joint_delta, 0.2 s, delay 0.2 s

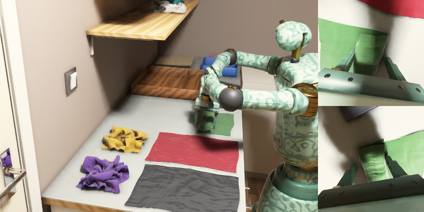R joints 107 26 -93 106 120 -104 27, 497 -73 24, 5 1 -100, -100 6 -5, 76. L joints 111 26 -99 104 122 -98 15, 503 75 23, 3 -1 -100, 100 -6 3, 77. Torso joints 193. Base. Camera 466 1579 740, 16 -91 -39, -98 -19 3

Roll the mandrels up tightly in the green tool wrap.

R493488500448557487463500 L492484497445562478468502 B500500500
